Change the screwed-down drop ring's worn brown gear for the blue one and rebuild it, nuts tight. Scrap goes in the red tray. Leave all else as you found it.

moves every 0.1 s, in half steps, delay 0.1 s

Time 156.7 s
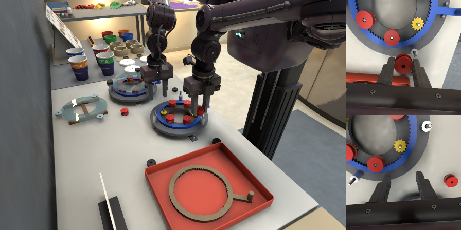C536 R484609430500600500410500457046e487511499 L523605402500600499591500542031e562509346

R403498500e500506479 L497528562
R406504500e500512472 L501530526
R418526499e497524466 L502518506
R435546497
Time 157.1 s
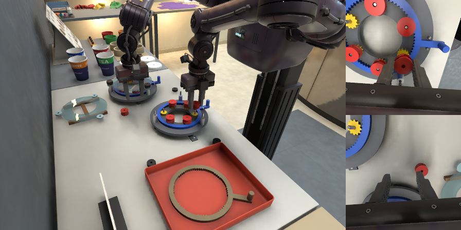C536 R461609431500600500410500457046e487512495 L522611417500600500591500542031e551512356

R463548500
R487536500
R501518502 L503498500
R504504502
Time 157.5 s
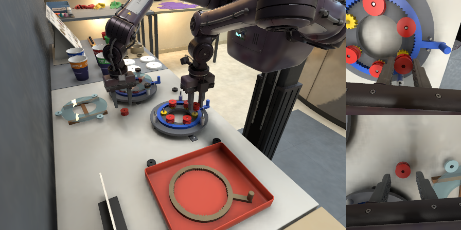C536 R451619430500600500410500457046e486519490 L522612417500600500591500542031e551512356

hold
hold
hold
hold
R503500500 L503500500
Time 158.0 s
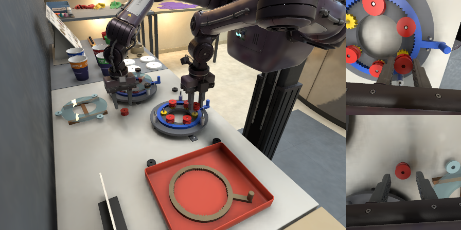C536 R452620430500600500410500457046e486519490 L522612417500600500591500542031e551512356

R504498499
R504498499
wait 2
R503516500 L502504499
R504532499 L502510499500498500500
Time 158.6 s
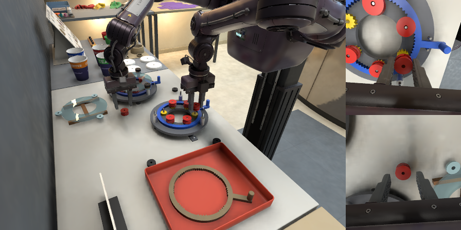C536 R452620430500600500410500457046e486519490 L523612416500600500591500542031e551513356

R504536499 L503512500
R503528500 L503512500
R501514502
hold
